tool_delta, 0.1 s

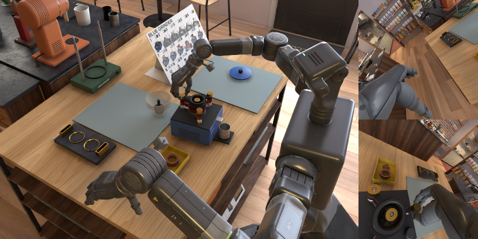R -7 959 1195, 1 100 1, -90 1 -44, 17, tips 14 31 124, 24 62 125, 6 64 125, -10 40 62, -21 39 56. L -169 734 497, 0 100 0, 90 0 -44, 96, tips 15 12 123, 21 -106 124, 4 -106 125, -13 -107 122, -28 -104 102. Base. Camera 1142, -2 68 73, 100 2 0

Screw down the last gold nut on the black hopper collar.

R500500499500500544485t503516495i498493498m499491496r500500497l500500499 L499500500 B500500500
